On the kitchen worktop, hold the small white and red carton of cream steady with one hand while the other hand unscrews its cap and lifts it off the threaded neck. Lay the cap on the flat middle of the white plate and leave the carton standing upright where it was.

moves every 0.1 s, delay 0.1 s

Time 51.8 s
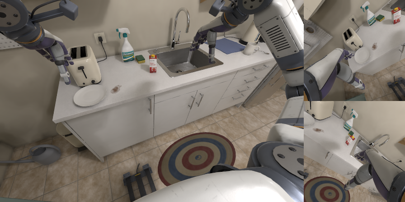C547 R550555367500600500461500592096t515488623i521606624m504606625r487607622l472604602e615557310 L431553333500600500539500408096t515512623i521394624m504394625r487393622l472396602e379531260

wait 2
Li501500500r500511501l500502501
Li502500500m501500500r500542494l502524507
Lm502500500r502564467l506554496
Li502500500r503552448l507562468
Lr502524453l504539454
Ll502512462
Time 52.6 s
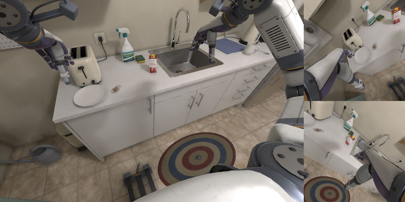C547 R550555367500600500461500592096t515488623i521606624m504606625r487607622l472604602e615557310 L431553333500600500539500408096t515512623i523395624m506394625r490460582l478458588e379531260

Lr500500493
Lr500500498
Lr500500498l500500498 B502500496
B509500487
B518500474
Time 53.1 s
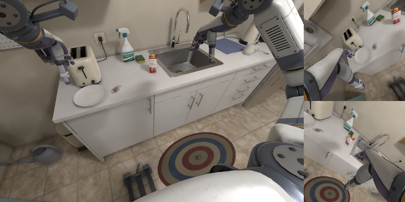C547 R550555367500600500461500592096t515488623i521606624m504606625r487607622l472604602e615557311 L431553333500600500539500408096t515512623i524395624m506394625r490460567l479461561e380531260

B527500462
B534501451
B541503441
B547506434
B551508427
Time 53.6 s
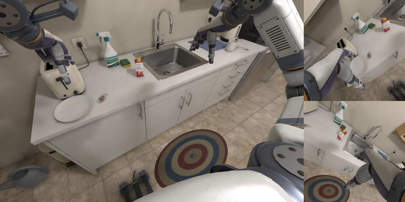C547 R550555367500600500461500592096t515488623i521606624m504606625r487607622l472604602e615557310 L431553333500600500539500408096t515512623i524395624m506394625r490460566l478461560e379531259

B552511425
B552514424
B550517426
B547519428
B541519436
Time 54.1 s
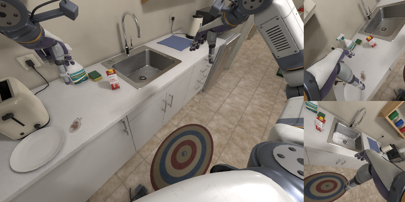C547 R550555367500600500461500592096t515488623i521606624m504606625r487607622l472604602e616557309 L431553333500600500539500408096t515512623i524395624m506394625r490460566l478461560e379531264

B535518443
B527516454
B520513465
B513509477
B505504490
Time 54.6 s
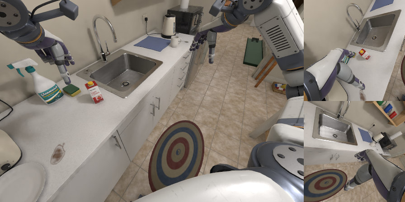C547 R550555367500600500461500592096t515488623i521606624m504606625r487607622l472604602e615557310 L431553333500600500539500408096t515512623i524395624m506394625r490460566l478461560e380531259

hold
hold
hold
hold
hold
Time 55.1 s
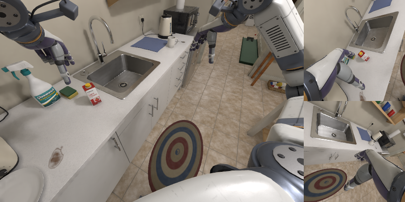C547 R550555367500600500461500592096t515488623i521606624m504606625r487607622l472604602e615557311 L431553333500600500539500408096t515512623i524395624m506394625r490460566l478461560e379531260

hold
hold
hold
hold
hold
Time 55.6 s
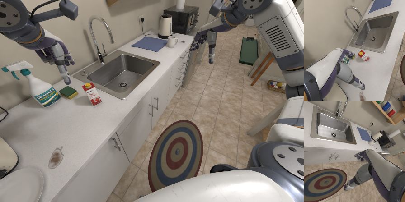C547 R550555367500600500461500592096t515488623i521606624m504606625r487607622l472604602e615557311 L431553333500600500539500408096t515512623i524395624m506394625r490460566l478461560e379531260

R490504499501503503500t500510501i500490501m500489500r500489500l500492504 L498502503500502500500t500490501i500514501m500511500
R480508498502506507500t500512501i500488501m500488500r500488500l500491505 L497505507500505500500t500488501i500515501m500512500
R469513496503509511500t500512501i500488501m500488500r500489500 L495508510500508500500t500487501i500513500m500512500
R463515495503511514500t500505500i500496500m500495500l501495502 L494509512500510500500t500488500i500511500m500512500
R459517494503512516500t500504500i500498500m500499500r500497500 L494510514500511500500t500487500i500512500m500512500
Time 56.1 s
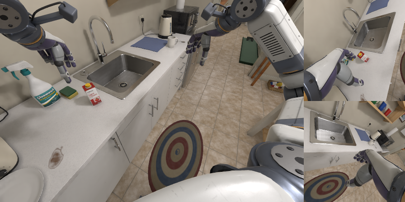C547 R542558366491600503468495595080t515499624i521594625m504595625r488595622l472596606e615559311 L430555335500600500533500406078t515501624i524409625m506405625r490460566l478461560e379533259

R458517493504512516500t500512501i500494500m500497500r500498500 L494510514500511500500t500488500i500512500m500512500
R458517491504512516500t500504500i500499500m500499500 L494510514500511500500t500489500i500505500m500511500
R458517490504512516500t500498500m500498500l500499500 L494510514501512500500t500496500i500503500m500505500
R458516491504512516500 L493510514501511500500t500497500m500504500
R458516491503512516500l499500500 L493510514500511500500i500502500
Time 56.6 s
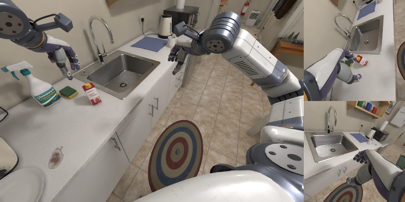C547 R520566363466593514493483598070t515506625i521590626m504592625r488592622l473593608e610567315 L427560343500600500513500401047t515484624i524422625m506422625r490460566l478461560e377539259

R458517490503512516500 L493510514500511500500t500491499i499506499m500506499r500500498l501500498
R458517490504513515500l500501500 L494511514500511499500t500497500i500502500m500502500r500499500l501500500
R458516490504513515500 L494510513501511499500t500501500i500499500m500499500r500500501
R458516490504512515500e454532512 L494510513501511500500t500503500r500500501l500500501
R457518489504512516500e452532508 L494510514500511500500t500502500
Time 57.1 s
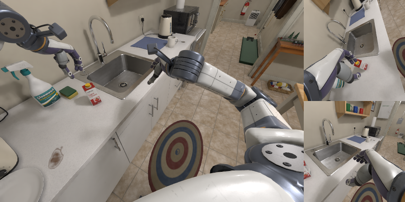C547 R497574358446579530520478595074t515502625i521591626m504591625r488592622l472593607e591583323 L423565350500600500493500400040t515480624i524426625m506425625r490460566l479461559e377544260

R458517490504512516500e450532504 L494510514500511500500
R458518491503512515500e448532500 L495510514500511500500
R457517492504512515500e447530495 L494509514501511500500
R456517492504512515500e449527491 L493510514501511500500
R456519492504512516500e449525488 L494510513500511500500
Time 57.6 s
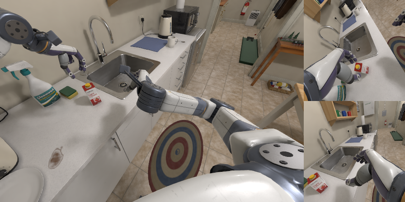C547 R472583353434558549548482586074t515502625i521591626m504591625r488592622l473593608e560602323 L420571358500600500472500404044t515482624i524424625m506423625r490460566l479461560e380548264

R456519494504513516500e450522486 L494510513500511500500
R457519495504513516500e451519483 L494510514500511500500
R456519497504512516500e452515481 L494510514500511500500
R456521499504511515500e454512479 L494510514500511500500
R455522503503509512500e456507481 L494510513501511500500
